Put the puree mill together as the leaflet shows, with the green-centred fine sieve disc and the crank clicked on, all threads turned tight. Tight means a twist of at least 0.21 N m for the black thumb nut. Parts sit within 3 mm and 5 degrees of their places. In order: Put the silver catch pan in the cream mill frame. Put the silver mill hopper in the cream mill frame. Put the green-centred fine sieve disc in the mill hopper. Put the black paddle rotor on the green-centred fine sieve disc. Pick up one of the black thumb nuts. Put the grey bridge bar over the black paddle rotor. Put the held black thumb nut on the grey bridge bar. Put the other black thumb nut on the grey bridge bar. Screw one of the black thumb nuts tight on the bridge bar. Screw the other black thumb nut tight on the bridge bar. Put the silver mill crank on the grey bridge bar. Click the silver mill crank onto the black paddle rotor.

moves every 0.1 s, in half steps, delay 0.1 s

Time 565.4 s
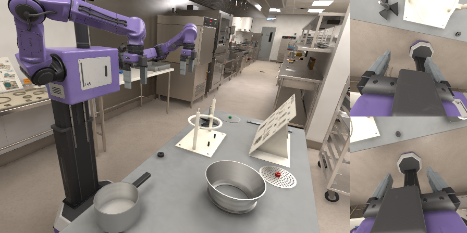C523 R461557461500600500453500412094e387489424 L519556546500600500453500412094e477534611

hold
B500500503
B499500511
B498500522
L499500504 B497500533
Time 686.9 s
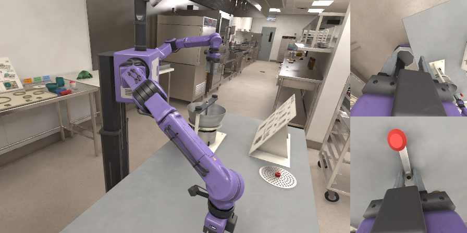C523 R537642349501600500450500413025e483550402 L569565620500600500555500417060e494525655

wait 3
R500486500
R499468504500498500500
R499440515500488500500
R502418532500472500500
R503408565500446500500
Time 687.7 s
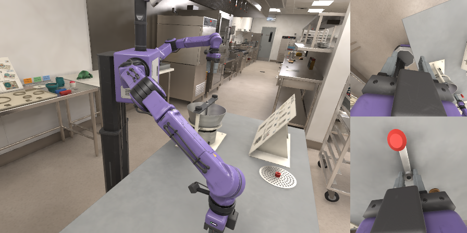C523 R537638350501600500452500412025e480547401 L569565620500600500555500417060e494525655

R505410595500420500500
R510416620500398500500
R513422635499384502500
R513426642499376502500
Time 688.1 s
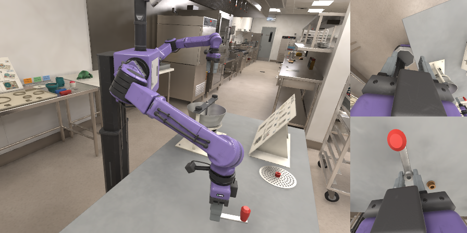C523 R537624362501600500488500401025e465542397 L569565620500600500555500417060e494525655

R511428646499374502500
R511428646502372501500
R509426645502372501500
R510426643500372500500
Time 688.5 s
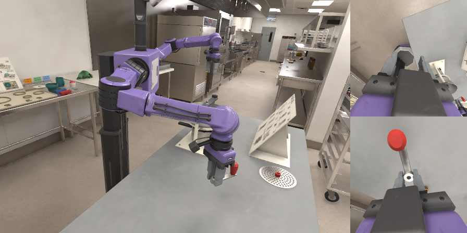C523 R539612386500600500555499417025e456548397 L569565620500600500555500417060e494525655

R513426642500372500500
R522426639500372500500
R532428636501372503500
R543428633501372503500
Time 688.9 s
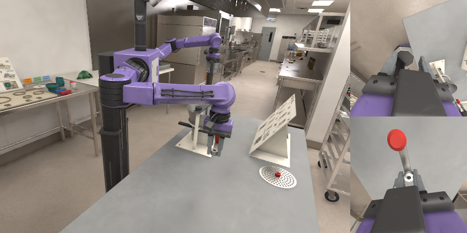C523 R542600409501600499597499474025e458543397 L569565620500600500555500417060e494525655

R549430633502372501500
R551430636502374501500
R547432639502376501500
R542434643502378501500
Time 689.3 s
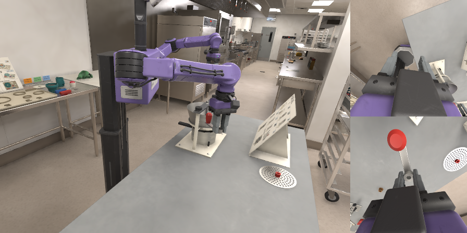C523 R549588430500600499589501545025e471525402 L569565620500600500555500417060e494525655

R536440648503380499500
R528452651502380501500
R519464655502380501500
R509476658502378501500
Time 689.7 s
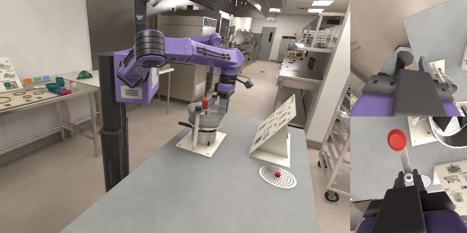C523 R556578453500600499541501591025e484513411 L569565620500600500555500417060e494525655

R500484661504374501500
R489488661504372501500
R478492657504372501500
R465494645502378501500
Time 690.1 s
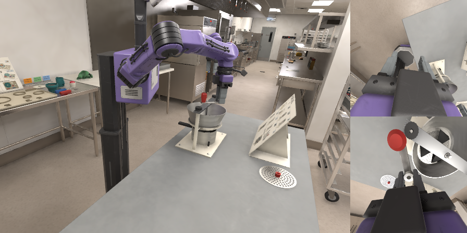C523 R557575479500600499473501596025e495507423 L569565620500600500555500417060e494525655

R456494627502388501500
R455494594502412501500
R461496565502436501500
R473498535501462503500
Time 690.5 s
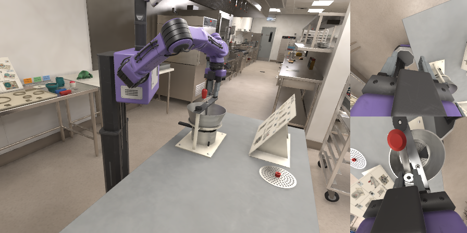C523 R551573500501600499421501561025e502505433 L569565620500600500555500417060e494525655

hold
hold
hold
hold
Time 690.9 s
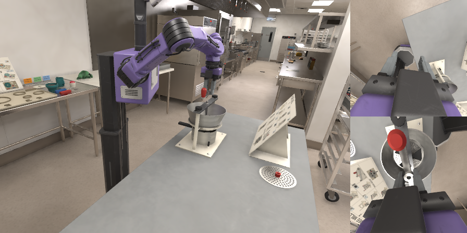C523 R548573504500600500412500547025e503504434 L569565620500600500555500417060e494525655

R499514502500502500500
R497528501500504500500
R498544499
R498550499500504500500
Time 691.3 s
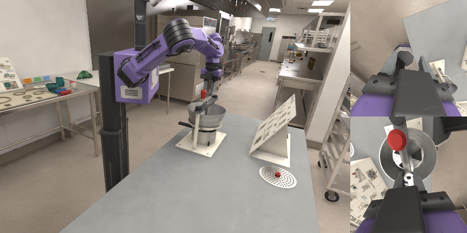C523 R547576504500600500412500548025e503505434 L569565620500600500555500417060e494525655

R500548500
R498538499
R500528500
R498520499
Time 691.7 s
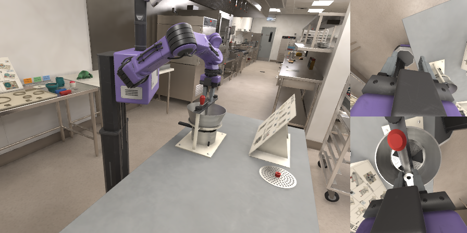C523 R547583504500600500413500549025e505508434 L569565620500600500555500417060e494525655

hold
hold
R500502500
hold
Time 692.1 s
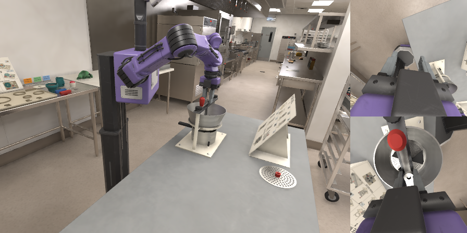C523 R547585504500600500413500549025e506508434 L569565620500600500555500417060e494525655

hold
R500502500500500500517
hold
hold
hold
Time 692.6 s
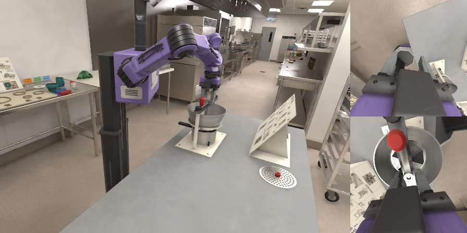C523 R547586504500600499413500549042e506509435 L569565620500600500555500417060e494525655

R500492500
R500482500
R500472500
R500470500
R500476500
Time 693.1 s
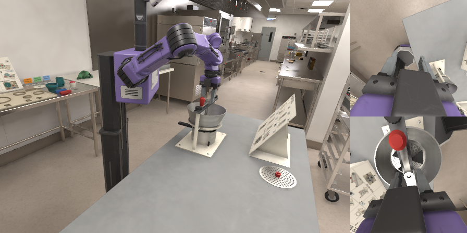C523 R547583504500600500413500549042e506508435 L569565620500600500555500417060e494525655

hold
hold
hold
R500500500500500500460
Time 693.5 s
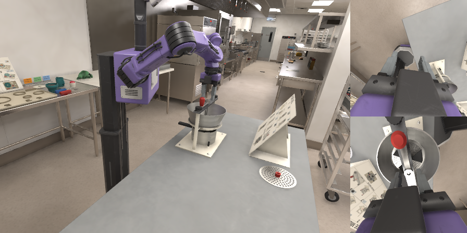C523 R547580504500600500413500549042e505507434 L569565620500600500555500417060e494525655

R500500500500500500460
R500500500500500500466
hold
hold
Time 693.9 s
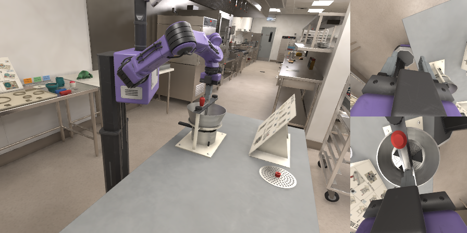C523 R547580504500600500413500549000e505507435 L569565620500600500555500417060e494525655

R500506500
R500512500
R498518499
R498518499
R500518500
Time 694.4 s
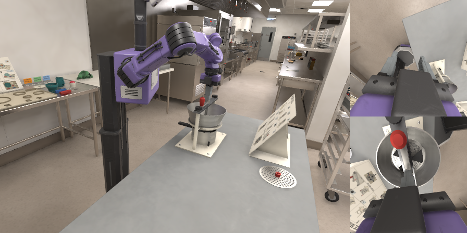C523 R547582504500600500413500549000e505507435 L569565620500600500555500417060e494525655

R500524500500500500500
R500526500
R500528500
R500528500
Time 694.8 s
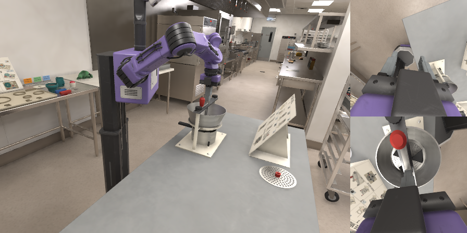C523 R547582504501600500413501549000e505507435 L568565620500600500555500417060e494525655

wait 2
R500518500
R498506499
R498500499
R498494499500500500540
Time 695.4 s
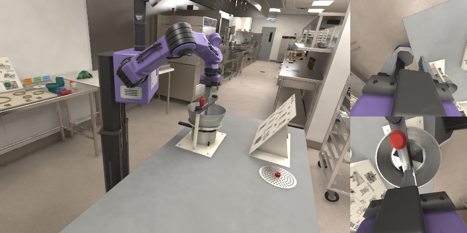C523 R547582504500600500413500549000e505508435 L568565620500600500555500417060e494525655

R498492499500500500540
R500492500500500500536
hold
R500500500
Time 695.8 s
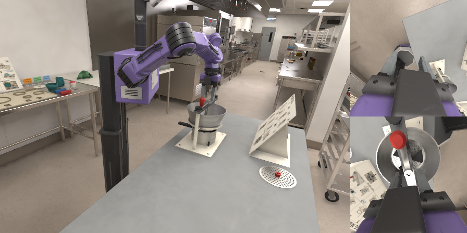C523 R547581504500600500413500549042e505507434 L569565620500600500555500417060e494525655

R500510500
R500520500
R500524500
R500522500
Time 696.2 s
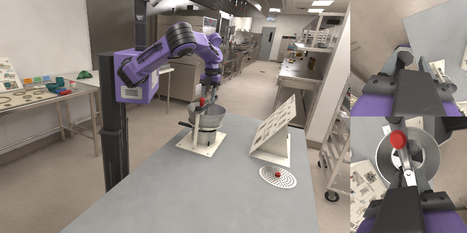C523 R547582504500600500413500549042e505508434 L569565620500600500555500417060e494525655

hold
hold
hold
hold
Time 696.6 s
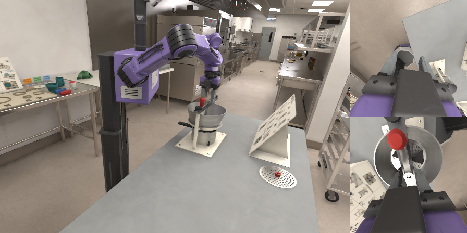C523 R547585504500600500413500549042e506509435 L569565620500600500555500417060e494525655

R498500499500500500460
R498500499500500500460
R500500500500500500460
hold
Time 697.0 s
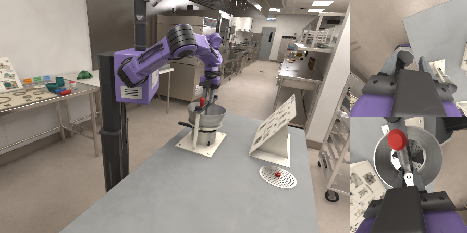C523 R547585504500600500413500549025e506509434 L569565620500600500555500417060e494525655

R500498500
R500494500
R500492500
hold
hold
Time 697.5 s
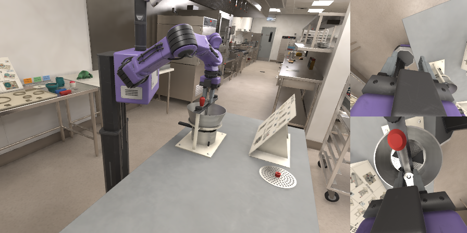C523 R547585504500600500413500549025e506508434 L569565620500600500555500417060e494525655

hold
hold
R498502499
R498506499
R498508499
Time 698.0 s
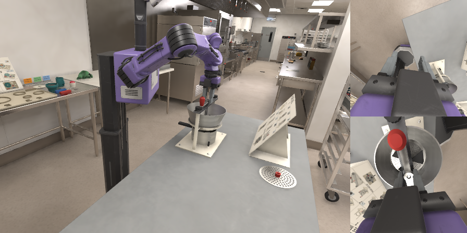C523 R547584504500600500413500549025e506508434 L569565620500600500555500417060e494525655

R500504500500500500517
hold
hold
hold
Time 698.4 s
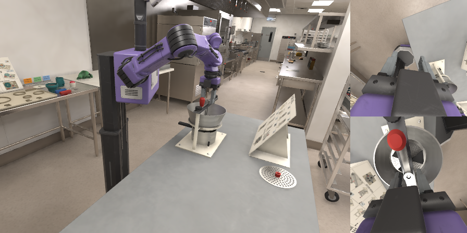C523 R547585504500600500413500549042e506509434 L569565620500600500555500417060e494525655

hold
R498490499
R498476499
R500452500
R501428498500500500540
R508410490500500500540
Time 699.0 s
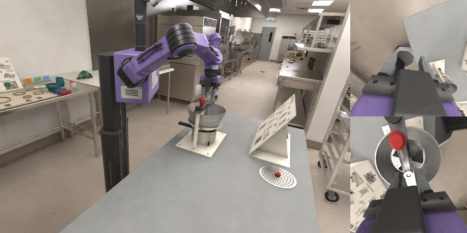C523 R547582504500600500413500549042e505507434 L569565620500600500555500417060e494525655

R513400479500500500537
R526402462
R537410447
R545424437
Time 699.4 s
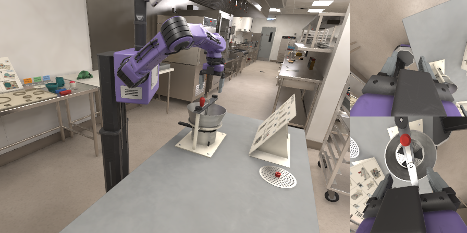C523 R549567502500600500413500549094e501503434 L569565620500600500555500417060e494525655

R545438437
R537456447
R526468462
hold
